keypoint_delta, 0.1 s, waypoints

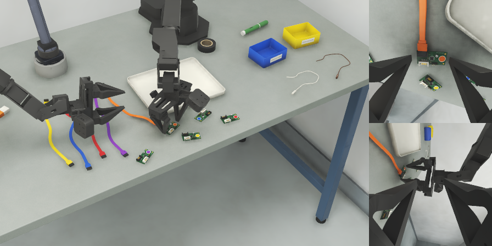R -154 872 1050, 91 13 38, 8 -99 15, 44. L -23 976 1075, 4 100 -4, 56 1 83, 62. Camera 995, 1 67 74, 100 -1 0

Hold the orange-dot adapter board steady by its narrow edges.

R500500500500500500501500499 L501505500496499494504501508
